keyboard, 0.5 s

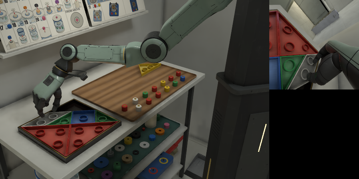R -354 662 1018, -17 98 14, -64 0 -77, 22, tips 20 27 149, 20 85 150, 8 52 89, -13 49 80. Base. Camera 718, 0 48 88, 100 -1 0

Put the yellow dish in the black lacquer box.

> d79 r16 w99 x1
